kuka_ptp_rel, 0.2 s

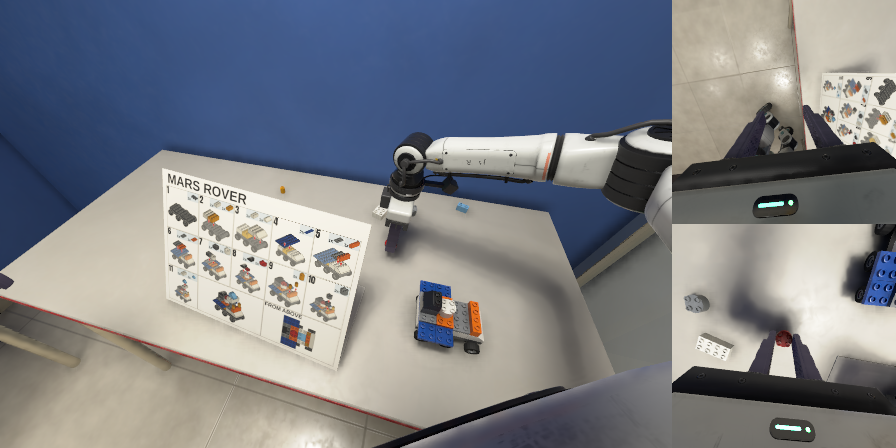R joints 84 43 -103 82 -92 72 -17, 520 -269 41, 0 0 -100, -84 54 0, 30. L joints 114 71 -89 117 -71 108 -72, 360 330 308, 0 0 -100, 87 -50 0, 70. Torso joints 395. Base. Head -15 47. Camera 147 -21 563, 66 -18 -73, -26 -97 0

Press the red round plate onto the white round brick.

R: PTP_REL {A1 0.20, A2 0.12, A3 0.10, A4 0.23, A5 0.06, A6 0.25, A7 0.08}
R: GRIP(0.0)
